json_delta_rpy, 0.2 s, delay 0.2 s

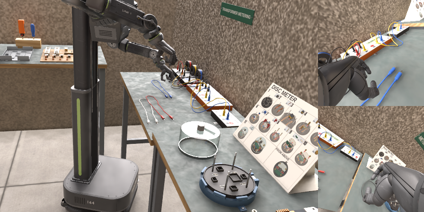R 396 -342 352, 0 0 -100, 98 17 0, 12, tips 14 22 91, 14 57 92, 5 37 62, -8 34 55, -18 33 50. L 346 250 71, 5 -42 -90, -99 -11 0, 11, tips 14 -23 90, 15 -56 91, 5 -36 63, -8 -34 56, -18 -32 50. Base. Camera 539 -1632 731, -11 91 -40, 98 16 8

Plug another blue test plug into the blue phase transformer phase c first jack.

{"right": {"position": {"x": 0.0, "y": -0.7, "z": -0.2}}, "left": {"position": {"x": 9.7, "y": -17.1, "z": -11.3}, "rotation": {"roll": -2.1, "pitch": -0.7, "yaw": 5.9}}}
